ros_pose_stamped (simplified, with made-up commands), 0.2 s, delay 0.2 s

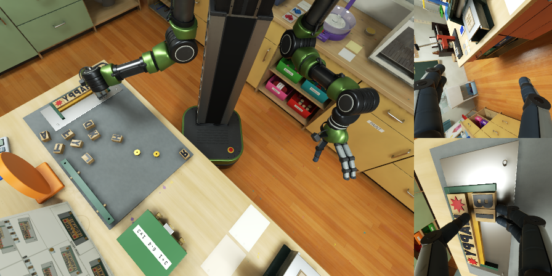R 74 -635 44, -21 -21 -96, 69 66 -29, 45, tips 0 -32 145, 12 31 146, -12 31 147. L 495 295 251, 77 14 -62, -61 -9 -78, 126, tips 0 75 145, 12 -74 147, -12 -74 147. Base. Camera 679 -203 869, -41 10 -91, 2 99 10
right_pose: {position: {x: 0.0740, y: -0.6349, z: 0.0438}, orientation: {x: -0.388, y: -0.910, z: 0.137, w: 0.054}}
right_gripper: {position: 0.0453}
right_thumb: {thumb_x: 0.0000, thumb_y: -0.0317, thumb_z: 0.1452}
right_index: {index_x: 0.0115, index_y: 0.0307, index_z: 0.1463}
right_middle: {middle_x: -0.0115, middle_y: 0.0308, middle_z: 0.1466}
left_pose: {position: {x: 0.4951, y: 0.2949, z: 0.2512}, orientation: {x: -0.686, y: 0.583, z: -0.278, w: 0.336}}
left_gripper: {position: 0.1261}
left_thumb: {thumb_x: 0.0000, thumb_y: 0.0752, thumb_z: 0.1454}
left_index: {index_x: 0.0115, index_y: -0.0740, index_z: 0.1466}
left_middle: {middle_x: -0.0115, middle_y: -0.0740, middle_z: 0.1466}
base: {forward: 0.0000, left: 0.0000, turn_left: 0.000}

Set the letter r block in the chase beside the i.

right_pose: {position: {x: 0.0864, y: -0.6196, z: 0.0679}, orientation: {x: -0.422, y: -0.895, z: 0.130, w: 0.059}}
right_gripper: {position: 0.0456}
right_thumb: {thumb_x: 0.0000, thumb_y: -0.0313, thumb_z: 0.1452}
right_index: {index_x: 0.0115, index_y: 0.0307, index_z: 0.1468}
right_middle: {middle_x: -0.0115, middle_y: 0.0313, middle_z: 0.1466}
left_pose: {position: {x: 0.4950, y: 0.2947, z: 0.2514}, orientation: {x: -0.686, y: 0.583, z: -0.278, w: 0.335}}
left_index: {index_x: 0.0115, index_y: -0.0741, index_z: 0.1465}
left_middle: {middle_x: -0.0115, middle_y: -0.0741, middle_z: 0.1465}
base: {forward: -0.0001, left: -0.0001, turn_left: -0.001}
